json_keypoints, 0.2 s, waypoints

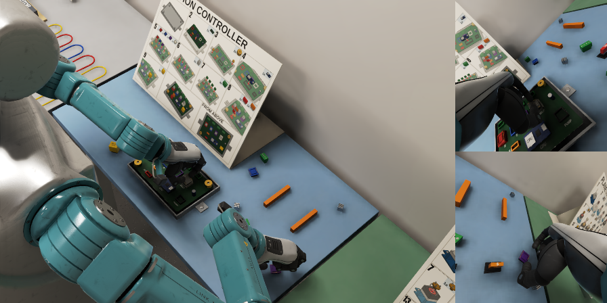R 398 -302 819, 2 -1 -100, 80 -60 3, 23, tips 16 21 106, 17 73 107, 6 43 75. L 396 6 826, -3 -3 -100, -100 7 2, 4, tips 19 -32 107, 18 -58 108, 6 -45 63. Base. Camera -57 -648 1917, 42 47 -78, 76 -65 1
{"right": {"points": [395.0, -300.7, 938.9, 381.1, -289.2, 818.4, 414.9, -314.9, 819.6], "thumb": [16.4, 20.6, 106.3], "index": [16.6, 72.8, 107.3], "middle": [6.4, 43.4, 74.5]}, "left": {"points": [399.4, 9.5, 946.3, 384.1, 7.0, 826.7, 408.5, 5.2, 826.1], "thumb": [18.7, -32.0, 107.0], "index": [18.3, -57.9, 108.1], "middle": [6.1, -44.9, 63.2]}, "base": [0.0, 0.0, 0.000]}

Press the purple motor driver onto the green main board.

{"right": {"points": [395.8, -300.5, 938.5, 381.7, -289.1, 818.0, 415.6, -314.7, 819.1], "thumb": [16.4, 20.4, 106.3], "index": [16.0, 72.9, 107.3], "middle": [6.4, 43.4, 74.6]}, "left": {"points": [402.0, 11.0, 942.3, 389.0, 8.4, 822.6, 409.0, 7.0, 822.1], "thumb": [16.7, -37.2, 103.9], "index": [19.9, -49.0, 103.4], "middle": [6.1, -45.0, 63.1]}, "base": [0.1, 0.0, 0.000]}
